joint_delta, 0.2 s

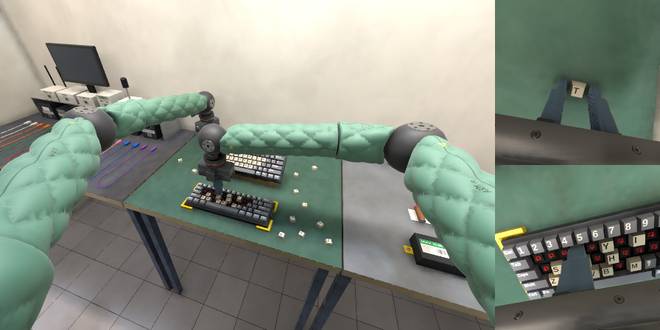R joints 87 9 -96 96 -95 84 97, 681 207 43, 0 0 -100, -17 -99 0, 0. L joints 88 30 -101 51 96 -79 -105, 1040 355 13, 0 0 -100, 82 -57 0, 28. Torso joints 598. Camera 151 18 571, 79 13 -60, 16 -99 0

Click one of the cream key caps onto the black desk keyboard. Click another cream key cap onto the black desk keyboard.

R496500497499498498500500 L500499500498501499499500
